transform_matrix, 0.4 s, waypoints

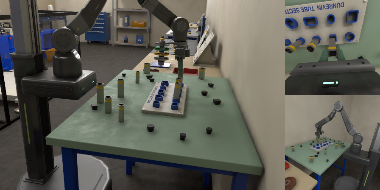R 632 72 119, 10 0 -100, 2 100 0, 25. Base. Camera 664 -1194 431, -16 93 -33, 98 18 3
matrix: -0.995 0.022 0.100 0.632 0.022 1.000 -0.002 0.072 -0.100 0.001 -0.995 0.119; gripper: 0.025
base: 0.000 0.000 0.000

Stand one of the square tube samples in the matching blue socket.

matrix: -0.995 0.020 0.099 0.629 0.020 1.000 -0.001 0.075 -0.099 0.001 -0.995 0.118; gripper: 0.000
